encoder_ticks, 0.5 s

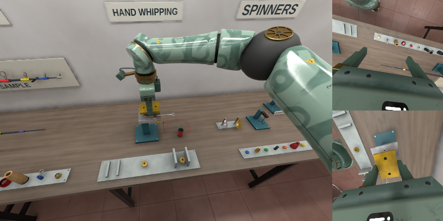R joints 113 5 -105 71 -103 98 -56, 545 2 183, -1 0 -100, 100 -1 -1, 53. L joints 150 86 -117 116 156 -139 85, 373 431 283, 0 0 -100, 0 100 0, 110. Torso joints 268. Base. Head -8 45. Camera 175 -11 525, 70 -10 -71, -14 -99 0
3337,2105,852,2858,880,3159,1410,53,3755,3021,714,3373,3827,471,3016,110,268,0,0,2048,1956,2561

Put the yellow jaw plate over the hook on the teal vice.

3334,2107,851,2865,877,3152,1420,43,3755,3022,714,3373,3827,471,3016,110,268,0,0,2048,1956,2560
